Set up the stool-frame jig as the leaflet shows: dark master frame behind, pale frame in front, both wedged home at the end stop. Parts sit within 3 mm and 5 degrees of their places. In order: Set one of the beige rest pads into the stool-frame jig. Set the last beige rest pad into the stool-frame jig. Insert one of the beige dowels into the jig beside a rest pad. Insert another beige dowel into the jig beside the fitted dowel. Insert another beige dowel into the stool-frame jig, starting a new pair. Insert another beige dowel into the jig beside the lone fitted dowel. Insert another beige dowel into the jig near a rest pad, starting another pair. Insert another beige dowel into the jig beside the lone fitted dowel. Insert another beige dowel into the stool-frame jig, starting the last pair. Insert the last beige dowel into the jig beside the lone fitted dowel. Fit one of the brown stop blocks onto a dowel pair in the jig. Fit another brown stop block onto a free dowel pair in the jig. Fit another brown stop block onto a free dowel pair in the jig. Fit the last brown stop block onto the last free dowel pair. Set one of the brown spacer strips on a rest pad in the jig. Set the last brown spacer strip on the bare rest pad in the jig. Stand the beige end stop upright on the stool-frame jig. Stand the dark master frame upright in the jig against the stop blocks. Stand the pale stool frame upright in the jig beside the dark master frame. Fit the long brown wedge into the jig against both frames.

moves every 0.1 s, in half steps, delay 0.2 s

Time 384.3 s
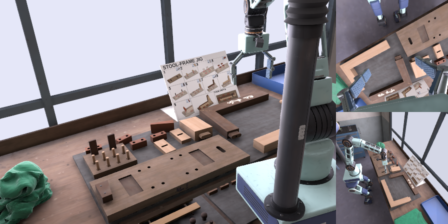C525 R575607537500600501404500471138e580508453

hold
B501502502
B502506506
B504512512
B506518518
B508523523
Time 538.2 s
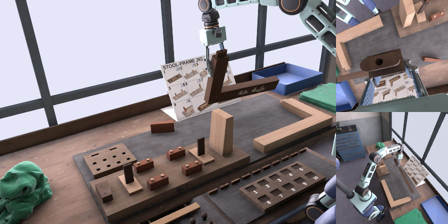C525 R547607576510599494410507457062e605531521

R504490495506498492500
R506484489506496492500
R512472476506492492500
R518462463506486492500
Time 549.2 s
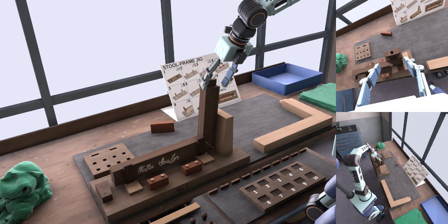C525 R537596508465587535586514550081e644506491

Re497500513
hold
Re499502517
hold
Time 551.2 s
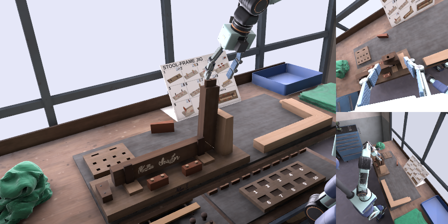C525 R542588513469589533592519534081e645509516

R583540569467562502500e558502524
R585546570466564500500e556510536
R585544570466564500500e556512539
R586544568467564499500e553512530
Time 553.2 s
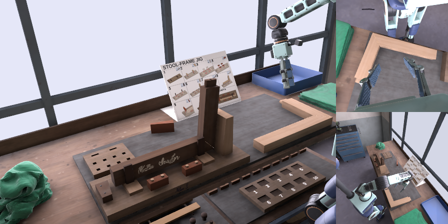C525 R633632589516592464441480422081e672528552

R571566561494550466500
R551580545496536476500
R531584528500522484500
R514568514502510491500
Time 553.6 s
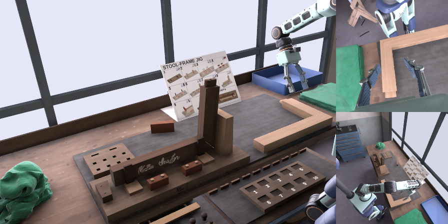C525 R649645602521584451412495453081e671544566

R505548504
R500522500
hold
hold
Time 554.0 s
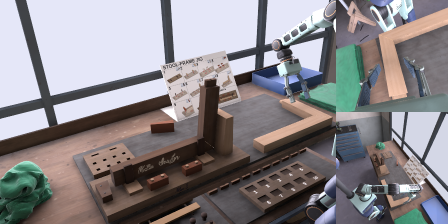C525 R652658605522583449408500460081e669555572

hold
hold
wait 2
R500500503
hold
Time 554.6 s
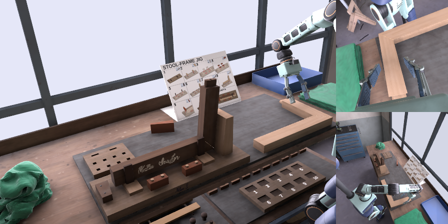C525 R652658605522583449408500460081e669555572

hold
R500500500
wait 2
R503514503e509510502
R506530505502502501500
R507542504
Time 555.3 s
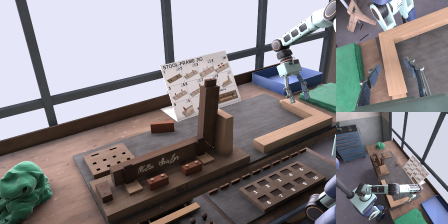C525 R652658605522583449408500460081e669555572

R504546501502500501500
R500544500
R499536502
R500524500
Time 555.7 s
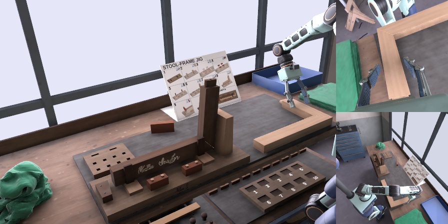C525 R653667606521584450408500460081e670560575

hold
R500500500
R499498502502500501468
hold
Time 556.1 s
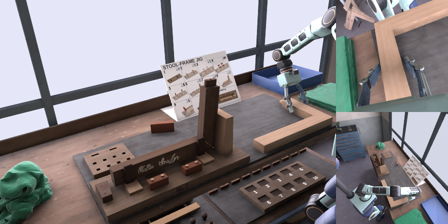C525 R653672606521584450408499460081e670563576

R500500500500500500500
hold
hold
hold
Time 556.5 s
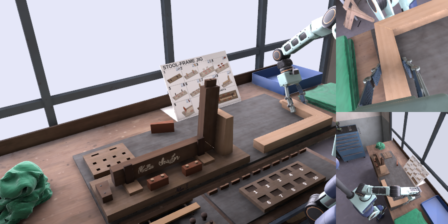C525 R653672606521584450408499460062e670563576

hold
hold
R501490496505500504500
R504476493514500509500
R506456487524500515500
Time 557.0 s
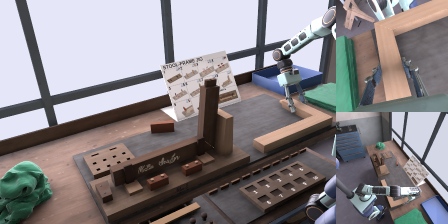C525 R653672606521584450408499460062e670563576

R511442480532500518500e559392429
R514432473536500522500
R518428466538500523500
R520430460535500521500
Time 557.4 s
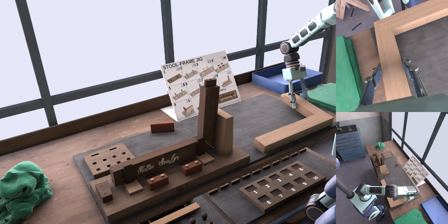C525 R654664604512593466408498460062e678546566

R521434455530500520500
R523440454523500516500
R525444451518500512500
R528452450511500509500e499456406
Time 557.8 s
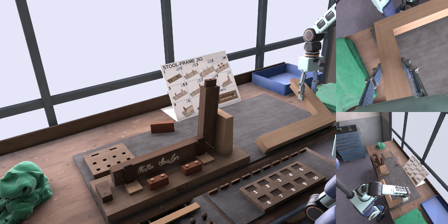C525 R658651598498600492409495459062e687522539

R528454450505500504500e489466419
R526448456502500501500
R519444464
R510438482501502498500
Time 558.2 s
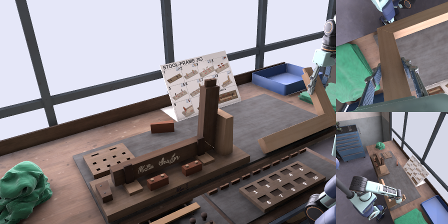C525 R664640587489599507410493458062e687511517

R500432497
R482426516
R467428530
R461434538
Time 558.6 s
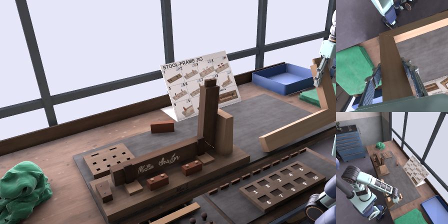C525 R667629581490599511410495458062e672505503

R461444538
R470458527
R482474516
R492486506
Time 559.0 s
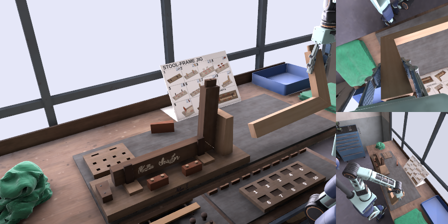C525 R659614588491599510409496458062e669505503

hold
hold
hold
hold
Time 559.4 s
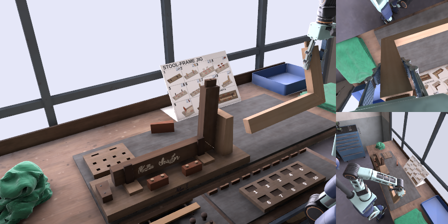C525 R656611591491599510409496458062e669505503

hold
R500494497492500509500
hold
hold
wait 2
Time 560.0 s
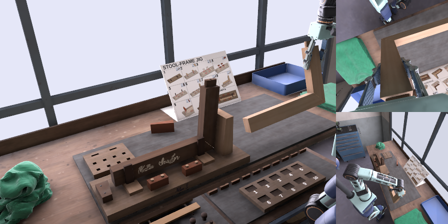C525 R656611590490599509409495458062e671505504

R501494498492500509500
hold
R498490499
R496480499495498506500
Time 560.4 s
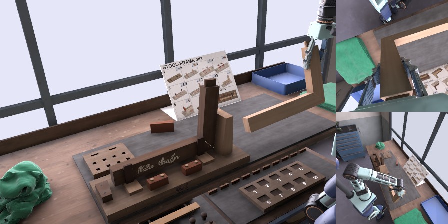C525 R656611590490599509409494458062e671505504

R490462502494494508500
R486444507492490509500
R481422510494488511500e500500497
R474410510494484511500e500500497
